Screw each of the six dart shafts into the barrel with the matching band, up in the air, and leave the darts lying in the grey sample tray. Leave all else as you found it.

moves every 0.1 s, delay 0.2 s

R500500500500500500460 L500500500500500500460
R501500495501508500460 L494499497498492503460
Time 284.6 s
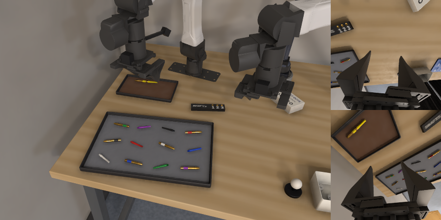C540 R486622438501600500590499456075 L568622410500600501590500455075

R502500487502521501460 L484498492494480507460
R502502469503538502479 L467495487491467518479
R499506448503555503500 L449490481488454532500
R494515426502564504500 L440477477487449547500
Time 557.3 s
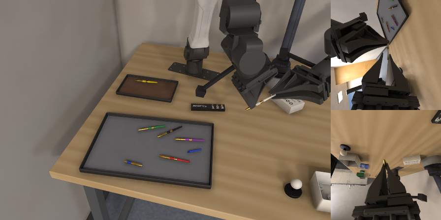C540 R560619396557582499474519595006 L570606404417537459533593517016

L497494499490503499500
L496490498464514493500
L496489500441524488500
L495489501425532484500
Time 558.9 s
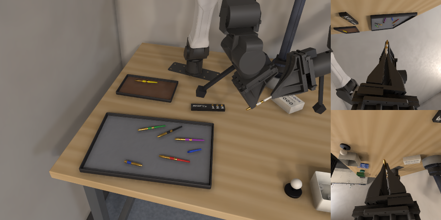C540 R560618396558582499474519595006 L570607404403523491499462408003

L500503502402545486500
L501502500405542486500
L501502499422533488500
L501501498443523491500
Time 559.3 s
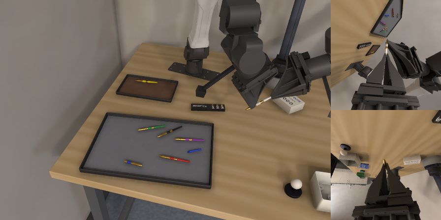C540 R560618395557582499474519595006 L570608404406533504467411467003

hold
L500500499479508496500
L500500499
hold
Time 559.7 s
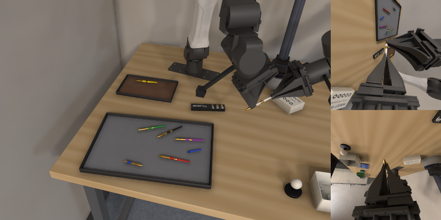C540 R560618395557582499474519595006 L571608403410542504459411522003

L500500500500500499513
L498497502520493503500
L496494504543485507500
L496492504564477510500
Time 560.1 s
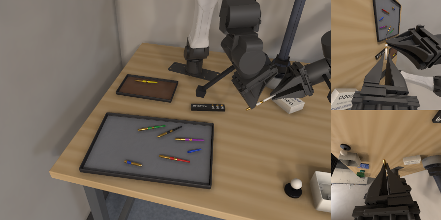C540 R560618395557582499474519595006 L571608403410543503459413528016

L495489504579469514500
L494487504588464516500
L494486504594461518500
L494485503597458519500
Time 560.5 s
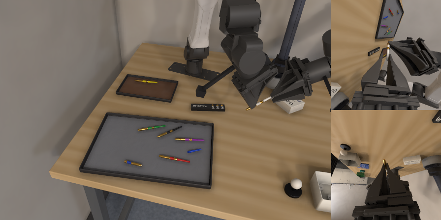C540 R560618396557582499474519595006 L571609403408540504460408494016

L494484502598456520500
L494484500599454522500
L494485499600453523500
L495488497600451523500
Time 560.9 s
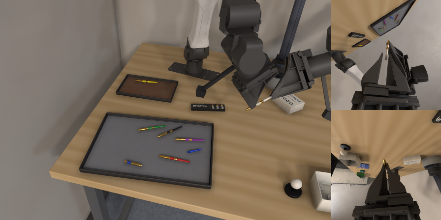C540 R560618396557582499474519595006 L571608404404526496488444418016

L497492495600449523500
L497494494599449524500
L498495493598449525500
L499497492596451525500
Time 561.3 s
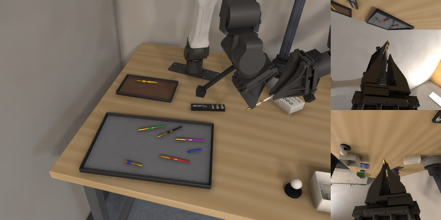C540 R560618396557582499474519595006 L570607404405522477527519406016

L500499491595452526500
L501500492595454526500
L501501492591457525500
L501502495575466520500
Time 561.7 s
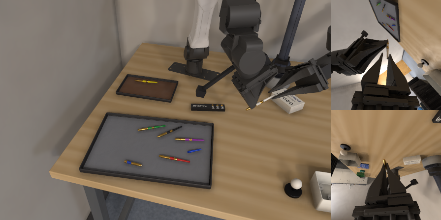C540 R560618396557582499474519595006 L570606404412528461543581461016

L501502498555477514484
hold
L499498499517493505500
L497493499490503499500
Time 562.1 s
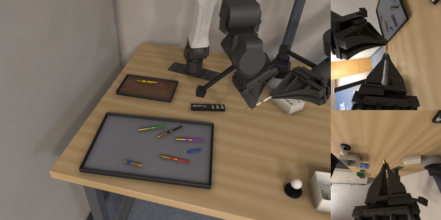C540 R560618395557582499474519595006 L570607403417539459532592523005

L496490498464513493500
L496489499441523487500
L496489501425532483500
L496489501414537481500
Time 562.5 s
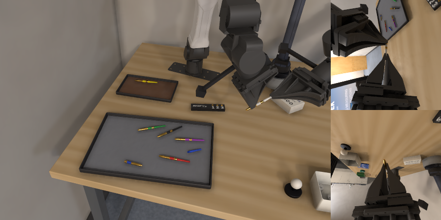C540 R560618395558582499474520595006 L570607403418541459529590532003

L496489502408541480500
L496490503404544480500
L497490503402546480500
L497491504401548481500
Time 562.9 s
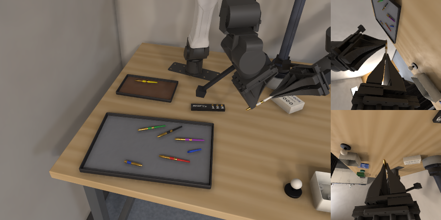C540 R560618395558582499474520595006 L570607403414530460544585471003

L497493504400549482500
L498496504400551482500
L499500505400552482500
L499501504400551483500
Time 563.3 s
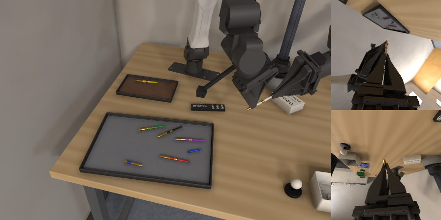C540 R561618395558581499474520595006 L570607404405521476528520406003

L499502505401551484500
L499503504402549485500
L499503504402548486500
L500503502402546485500
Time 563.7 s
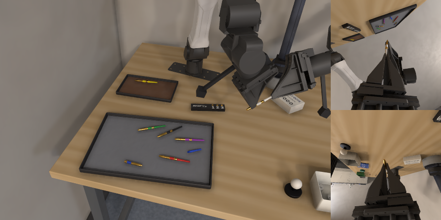C540 R561618395558581499474520595006 L570607404403525495489444418003

L500503501405542485500
L501502500423533488500
L501502498444523490500
hold
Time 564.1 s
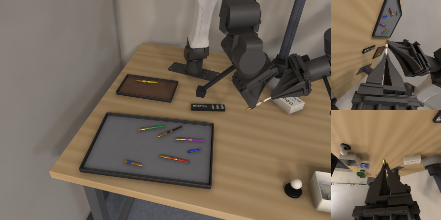C540 R560618395558582499474520595006 L571608403407537505463408487003

hold
L498498502511497501513
L497494504538488506500
L496493505562478510500
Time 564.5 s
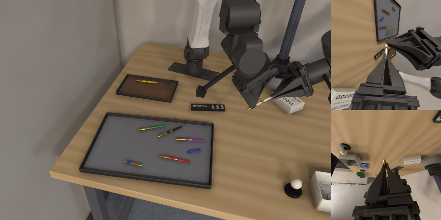C540 R560618395558582499474520595006 L571608403410543503459412526003

L495490505579470513500
L494486505588464516500
L494485504594461518500
L494484503596458519500
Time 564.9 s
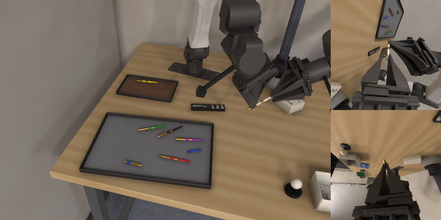C540 R560618395558582499474520595006 L571609403408538504462409485016

L494483502598456520500
L494483500599454522500
L495484499600452523500
L496488497599450523500
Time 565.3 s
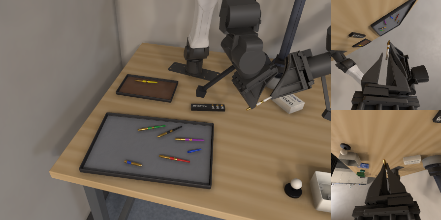C540 R560618395558582499474520595006 L571608404404527497488444418016

L497492496599449523500
L497494494598449524500
L497494493598449525500
L498496492597451526500
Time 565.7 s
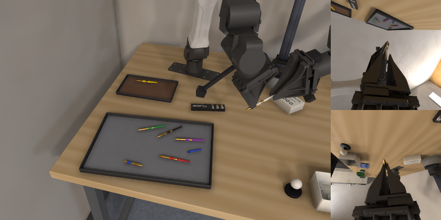C540 R560618395558582499474520595006 L570607404405522477527519406016

L499499492596452526500
L500500492595454526500
L501501492591457525500
L501502495574466519500
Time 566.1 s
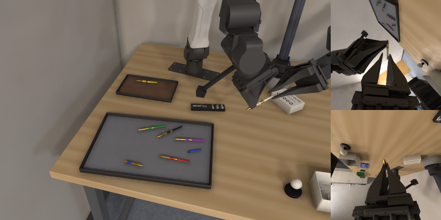C540 R560618395558582499474520595006 L570606404412528461543582462016

L501502498554477513484
L501502499535486508500
L499497498517493505500
L497494498490503499500
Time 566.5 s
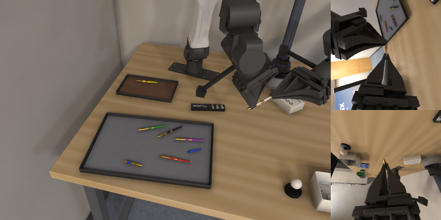C540 R560618395558582499474520595006 L570607403418539459532592523004

L496491498464513493500
L496490499441524487500
L495489501425532483500
L496489502414537481500
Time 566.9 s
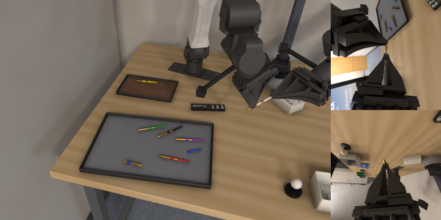C540 R560618395558582499474520595006 L570607403418540459530591528003

L496489503408541480500
L496489503405544480500
L496490503402546481500
L497491504401548482500
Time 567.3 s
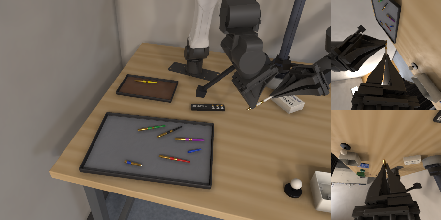C540 R560618395558582499474520595006 L570607404414531460544585470003

L497493504400549482500
L497496505400551483500
L498500506400552483500
L498501506400552483500
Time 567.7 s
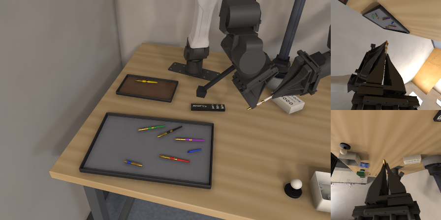C540 R561618395558581499474520595006 L570607404405522476528520406003

L498502506401551484500
L499502505402549485500
L499502504402548486500
L500502502402546486500
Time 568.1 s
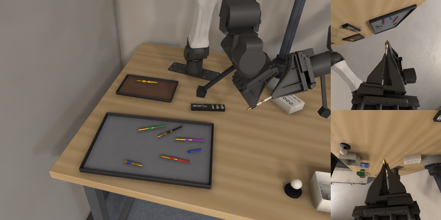C540 R561618395558581499474520595006 L570607404403524494494452412003

L500502500405542486500
L500501500423533488500
L500501499444523491500
hold
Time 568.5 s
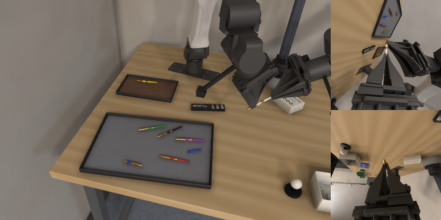C540 R560618395558582499474520595006 L571608403407537504463408487003

hold
L498497501510497501513
L496494503537487506500
L496493503561477510500
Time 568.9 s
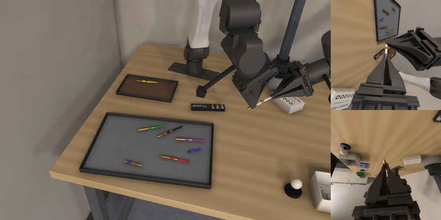C540 R561618395558581499474520595006 L571608403410543503459412525003

L495491503578470513500
L494487503588464516500
L493486504594461518500
L493485504597459520500
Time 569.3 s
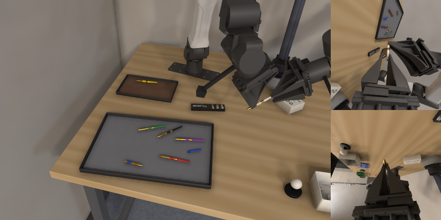C540 R561618395558581499474520595006 L571609403408538503462409485016

L493484503598456521500
L493483500599454522500
L494485498600452523500
L495489496600450523500
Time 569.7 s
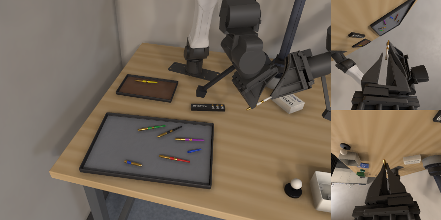C540 R561618395558581499474520595006 L571608404404526496488444418016

L496493495600449523500
L497494494599449524500
L497494493597449525500
L498497492596451526500
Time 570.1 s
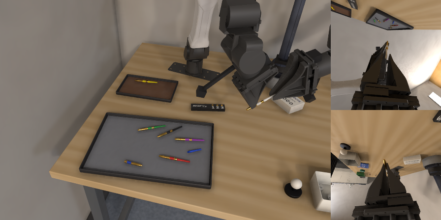C540 R561618395558581499474520595006 L570607404405522477527519406016

L500499491595452526500
L500500491595453526500
L501502492591456525500
L501503495575466520500
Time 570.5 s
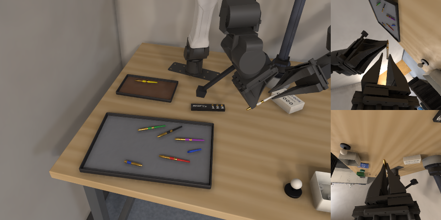C540 R561618395558581499474520595006 L570606404411527463544576452016

L501502498555476514484
hold
L500500499517493504500
L498494498490503499500
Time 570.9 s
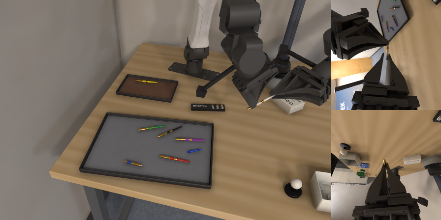C540 R561618395558581499474520595006 L570607403418540459531591528004

L496491498464513493500
L496490500441524487500
L495490501425532483500
L496490502415537481500
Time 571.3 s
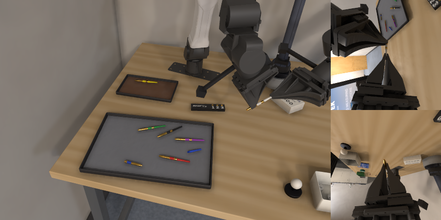C540 R561618395558581498474520594006 L570607403418540459530591528003

L496490502409541480500
L496490503405544480500
L497490503402546480500
L497492504401548481500
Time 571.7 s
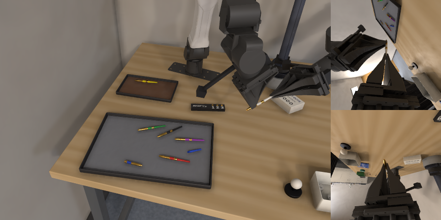C540 R561618395558581499474520594006 L570606403413529461544581461003

L497493504400549481500
R500497501499500500500 L498497504400551482500
L499500505400552482500
L499502505400551483500
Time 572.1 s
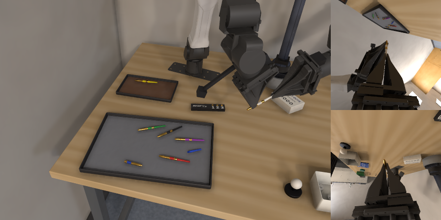C540 R561618395559581499474520594006 L570606404406522473532530410003

L499502505401551484500
L499503505401549485500
L499503504402548485500
L500503502402546485500
